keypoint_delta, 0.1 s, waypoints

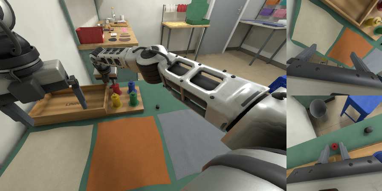R -195 384 525, -2 95 31, 100 0 6, 32. L -216 215 175, 0 100 0, 88 0 47, 110. Base. Head -28 42. Camera 410, 0 67 74, 100 0 0

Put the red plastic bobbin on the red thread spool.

R500506500 L499500500501500498499499501 B500500500 E501501
